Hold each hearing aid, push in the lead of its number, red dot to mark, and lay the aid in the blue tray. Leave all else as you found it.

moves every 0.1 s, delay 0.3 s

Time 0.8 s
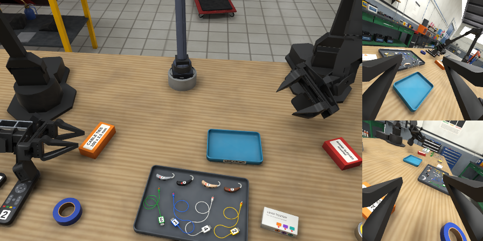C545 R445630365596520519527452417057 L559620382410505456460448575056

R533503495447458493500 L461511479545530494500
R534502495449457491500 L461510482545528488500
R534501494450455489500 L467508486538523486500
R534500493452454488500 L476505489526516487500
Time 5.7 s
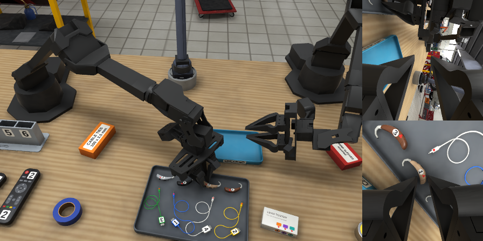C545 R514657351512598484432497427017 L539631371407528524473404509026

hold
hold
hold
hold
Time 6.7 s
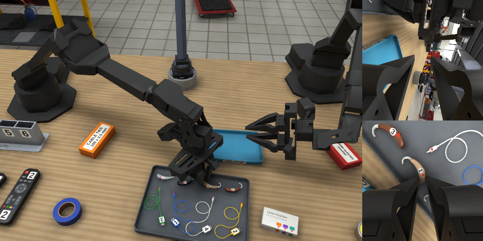C545 R513657351511598484432496427010 L539631371407528524473404509026

R516443547492488479500 L475495495
R514450544493489481500 L476494496
R511458532494492485500 L482493496497500503500
R507465521496495489500 L487493495
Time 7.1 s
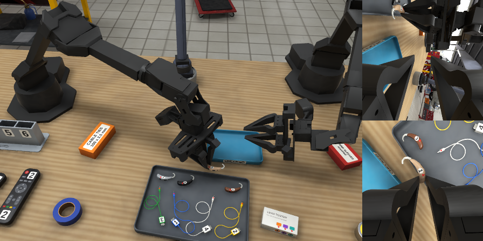C545 R517644360525595482437502422010 L536631370407527523474404509026

R504471511497497492500
R503474507498498493500
hold
hold
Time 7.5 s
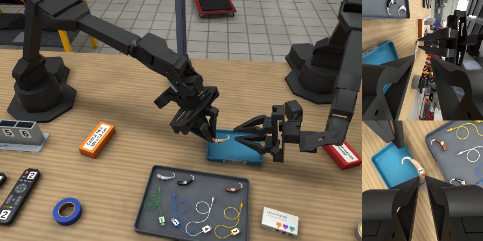C545 R519637370538590480444505417010 L531632370406527523475404509026

hold
hold
R503481500498500496500 L493491499496498501500
R503483499498500497500 L490492500495497501500
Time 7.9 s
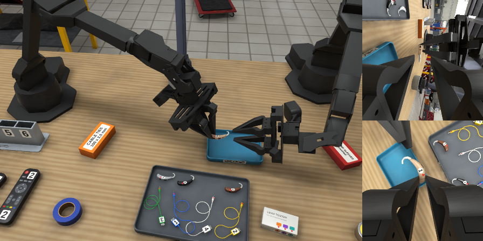C545 R519636371540590480445506417010 L531632370406526523475404509026

R502484499 L485497503496497500500
L482500505498497500500
L478498504498498501500
L477496502497499502500
L479496501
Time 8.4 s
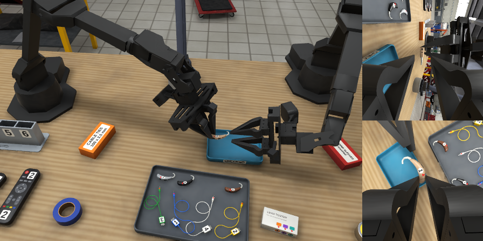C545 R519636371540589480445506417010 L529634369406528519474404510026

L483495500
L488493499
L491492499
hold
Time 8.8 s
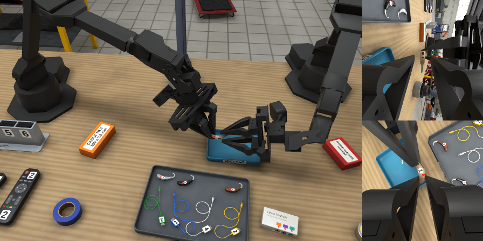C545 R519636371540589480445506417010 L523635371406528518473404511026

hold
L495492498
hold
L495492498498500502474
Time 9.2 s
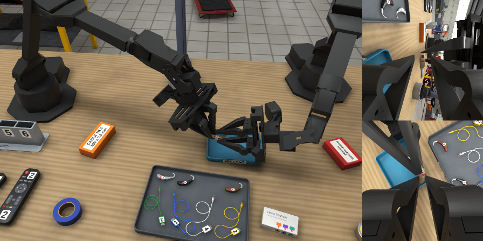C545 R519636371540590480445506417010 L521636371406528518474404511026

hold
hold
hold
L496491498
hold
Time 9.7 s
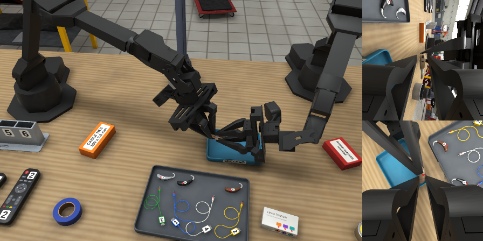C545 R519636371540590480445506417010 L521636371406528518474404511009

hold
hold
R503484500499500497510
hold
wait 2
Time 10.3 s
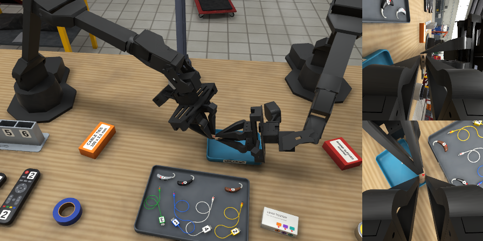C545 R519636371540590480445506417015 L521636371406528518474404511008

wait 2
R502471499498501496500
R499459499498503495500
R495450495502513493500
R493447491508525491500
R491464485514539491500
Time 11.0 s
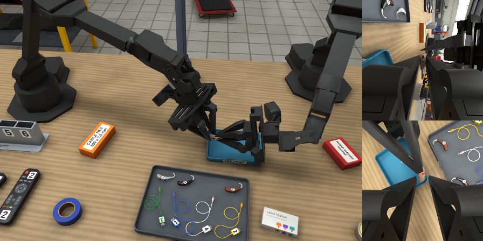C545 R518636371538590480444505417020 L521636371406528518474404511008

R489482480519550491494 L496490499
R489492477521557491500 L497484505498498502500
R490497477521559491500 L499475513497494502500
R490499478520560491500 L501462526497487502500
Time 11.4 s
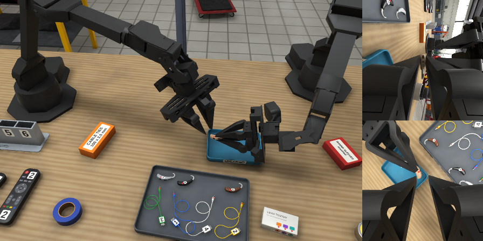C545 R515629369535591480418519446014 L521636371406528518474404511008

R490497478519560491500 L502449537497481503500
R490496478518561491500 L503443548498476503500
R490496478517561492500 L503443553499473502500
R490497478516561492500 L505449551500474502500
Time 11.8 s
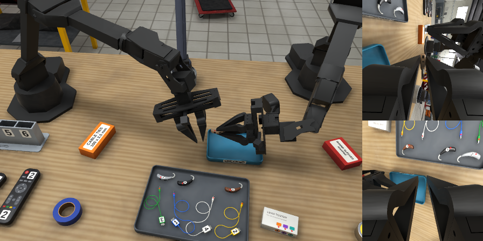C545 R510632363528594481406531517014 L522630377404528506473404508008

R491496478515561492500 L507458544500478502500
R491497478513562492500 L508469531501484502500
R491497477512562492500 L507478519501489502500
R491497478511563493500 L505484511
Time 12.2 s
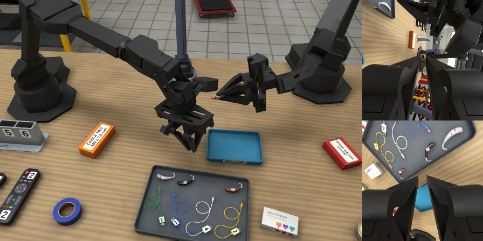C545 R506635358521596483444526579014 L522615393406527480472404501008

R490497478511563493500 L503488507500496501500
R490496478510563493500 L501489505
R489497477509563494500
R489497477508563494500
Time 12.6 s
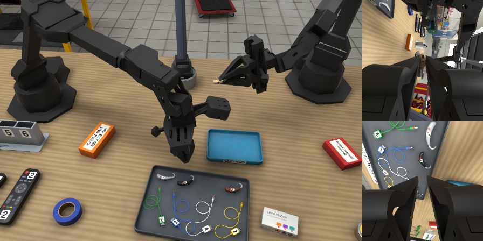C545 R503638352514598485514514598014 L524611397408528471472404497008

R489498477507563495500
R489499477505563495500
R489501478504562496500
R491511481503551497500
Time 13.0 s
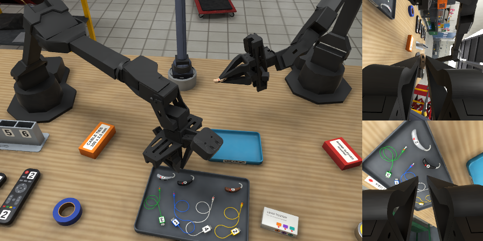C545 R499641347508599488577502564014 L524611398409528470471404496008

R494521485502538498500
R497521490500522498500
R501515493
R501507495
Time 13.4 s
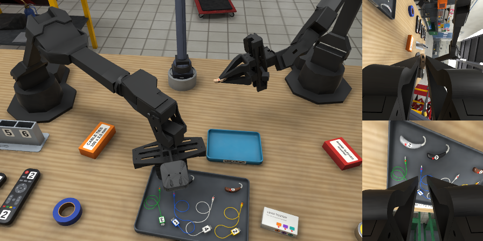C545 R495647342501600491600499508014 L524611398409528470471404496008

R501503496
R501499496
hold
hold
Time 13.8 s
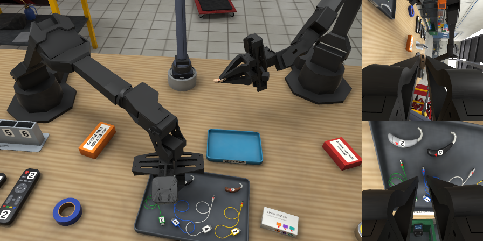C545 R495652341501600490600498499014 L524611398409528470471404496008

hold
R504491496499499498500
R506489496500497497500
R507491497
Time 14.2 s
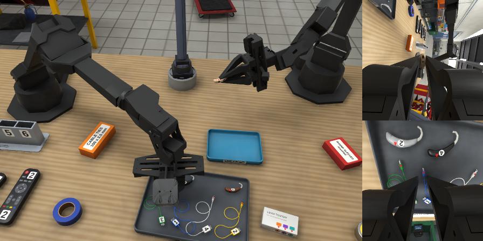C545 R495653341501600490600499499014 L524611398409528470471404496008

R506493497499498497500
R504498497
R504501497
R503502498
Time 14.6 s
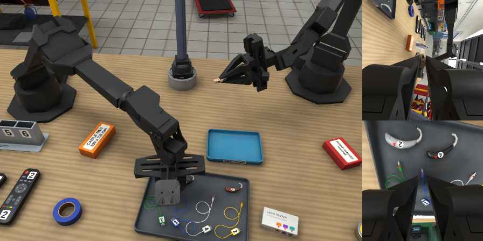C545 R496654341502600492600499502014 L524611398409528470471404496008

R502502498
R502500498
R502499498
hold
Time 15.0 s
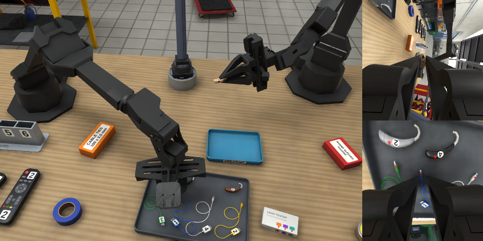C545 R496656341503600491600498502014 L524611398409528470471404496008

R502496498
hold
hold
R502491498
R503487498498500498500
R503486498
R503486498498500497487
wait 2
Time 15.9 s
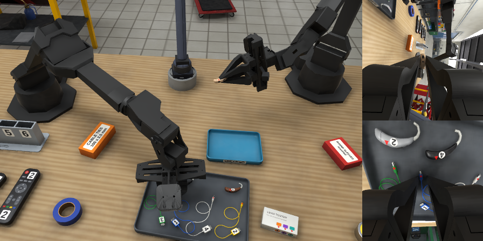C545 R496657341503600491600498502013 L524611398409528470471404496008

hold
hold
hold
R505471497498500496500
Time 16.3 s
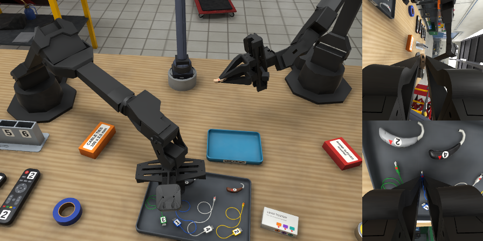C545 R496657340503600491600497502004 L524611398409528470471404496008

R506455496497500495500
R505434497496500493500
R504413495493500488500 L497491502
R503396495490500483500 L488493498499501503500
R502386494487500479500 L476496493
R500381494485500477500 L462499488499501503500
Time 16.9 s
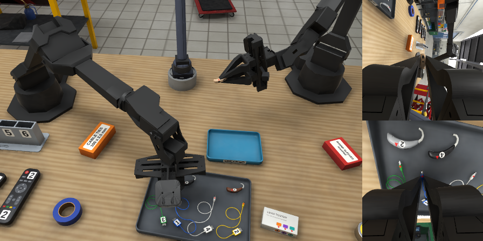C545 R496648341505599491600496502004 L524611398409528470471404496008

R500379495484500475500 L453500485500501504500
R501380500486501476500 L458500487
R501388508488501478500 L468498489
R507407524493501484500 L479494492
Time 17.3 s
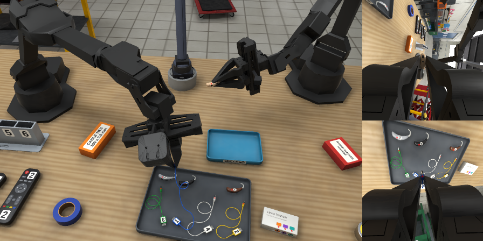C545 R497618340525595479597475504004 L516613395409528470472404496008

R512428540498501489500 L485492495
R518456553504499495500
R521476558507498500500
R519481557508499501500
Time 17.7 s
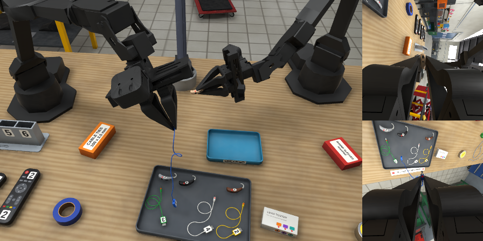C545 R498594343538588472592461503004 L509616392408528471473404495008

R517485554508500502500
R514492552508500501500 L495489499
R511501550506499500500
R508522537504498498500
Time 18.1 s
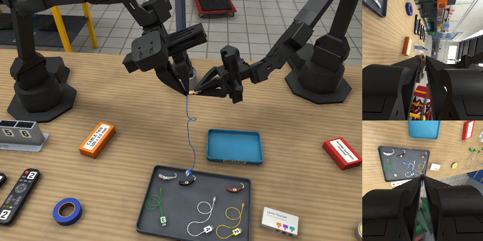C545 R505591361535592481593464500004 L508616392408528471473404495008

R503540524501497498500
R500542515
R498535512498500496500
R499516514
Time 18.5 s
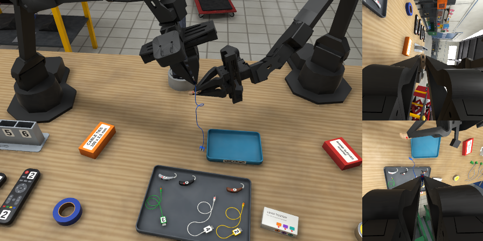C545 R508600374533594488594467500004 L508616392408528471473404495008

R500498516
R501487514
R500483511
hold
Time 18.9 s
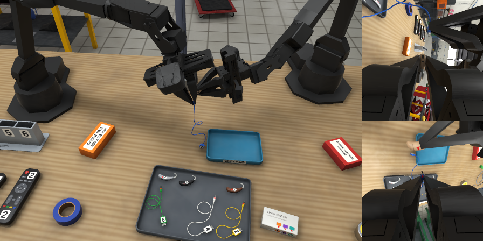C545 R508614377532594488594467499004 L508616392408528471473404495008

R500482504
hold
hold
hold
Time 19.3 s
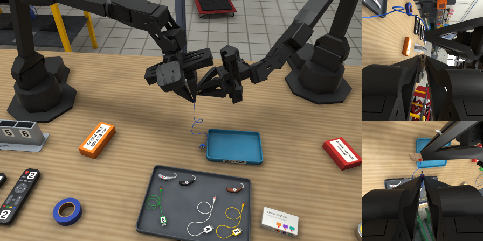C545 R508614379533594488594467500004 L508616392408528471473404495008

hold
hold
hold
R500483506500500497500 L497488500
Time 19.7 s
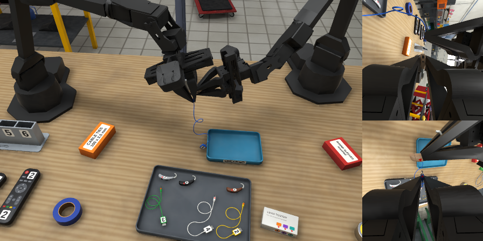C545 R508614379533594488594467500004 L508616392408528471473404495008

R500483510501500497500 L498487500
R500484512502500497500
R500484511
R500484509501499496500
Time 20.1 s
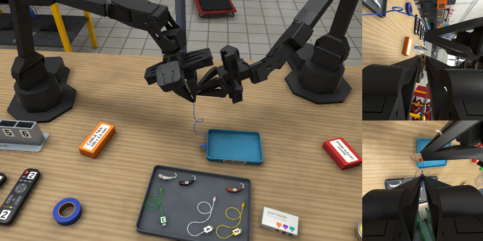C545 R507615380532594489595468499004 L508616392408528471473404495008

R500483507
hold
R500482504
hold
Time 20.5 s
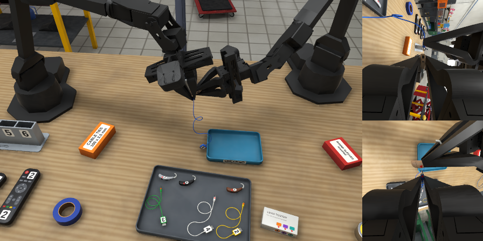C545 R507615382532594491595468498004 L508616392408528471472404495008

hold
hold
hold
hold
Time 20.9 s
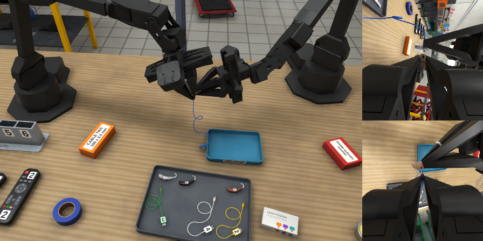C545 R507615382532594492595468498004 L508616392408528471472404495008

hold
hold
hold
hold
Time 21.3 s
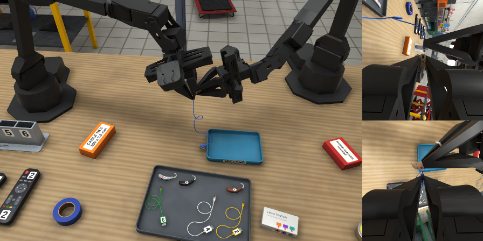C545 R507615382532594492595468498004 L508616392408528471472404495008

hold
hold
hold
hold
